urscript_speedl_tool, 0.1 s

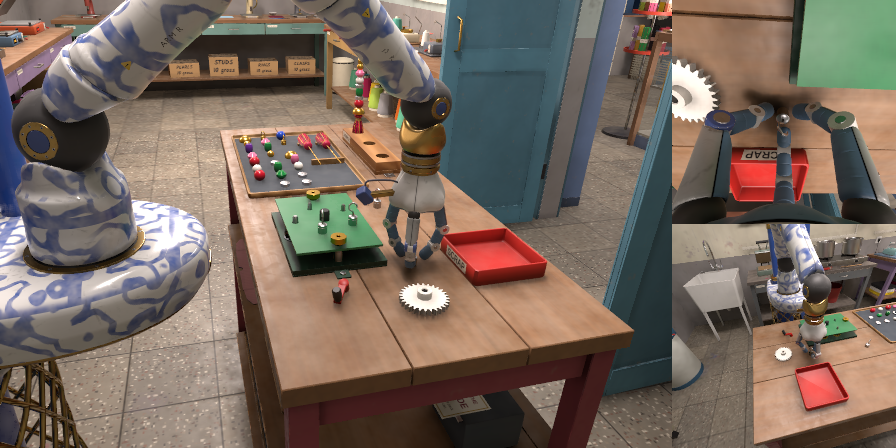R 134 428 776, 0 100 1, 22 -1 97, 26, tips 0 -22 146, 17 10 146, -19 11 146. Base. Camera 1300, 1 44 90, 100 -2 0

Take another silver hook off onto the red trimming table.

speedl(in_tool([0.017, 0.015, -0.189, 0.00, 0.00, 0.00]), a=5)
rq_move(177)
set_thumb([0.000, 0.000, 0.000])
set_index([0.000, 0.000, 0.000])
set_middle([0.000, 0.000, 0.000])
set_base([0.000, 0.000, 0.00])
